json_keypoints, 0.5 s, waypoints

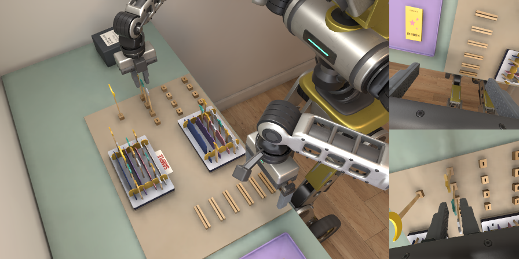R 496 -305 131, 0 0 -100, -100 1 0, 20. L 404 207 221, 0 0 -100, -2 -100 0, 110. Base. Camera 684 481 920, -24 -55 -80, -88 47 -6
{"right": {"points": [496.3, -304.8, 250.9, 516.4, -304.8, 130.9, 476.2, -304.3, 130.9]}, "left": {"points": [403.8, 207.0, 341.2, 403.0, 141.9, 221.3, 405.3, 271.7, 221.0]}, "base": [0.0, 0.0, 0.000]}

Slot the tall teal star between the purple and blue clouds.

{"right": {"points": [496.1, -304.9, 231.5, 516.4, -304.9, 111.6, 476.2, -304.4, 111.5]}, "left": {"points": [403.8, 207.2, 341.0, 403.0, 142.0, 221.1, 405.2, 271.9, 220.8]}}
